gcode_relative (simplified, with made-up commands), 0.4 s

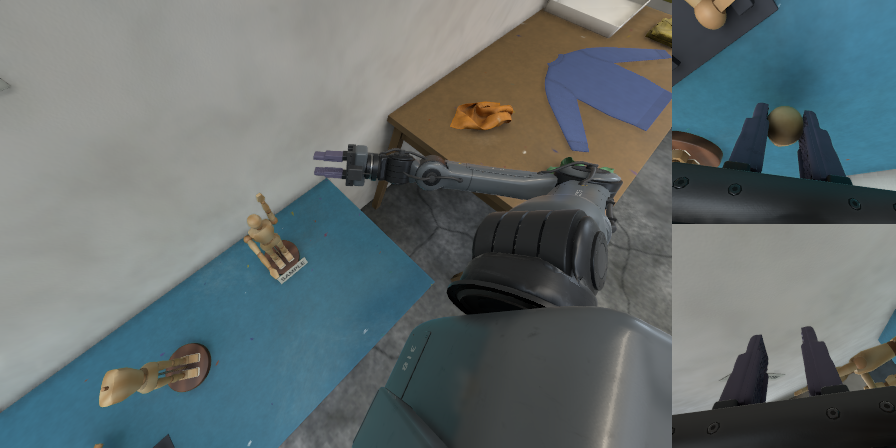R 446 -351 320, 88 47 -2, -20 33 -92, 34. L 525 533 59, 20 -32 -92, 85 52 0, 31. Base. Camera 193 -49 809, 22 -34 -91, -83 -55 0

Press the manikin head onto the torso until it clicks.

T2 G91 G1 X0.4 Y-0.1 Z2.9 A0.0 B0.0 C0.0 S0.2
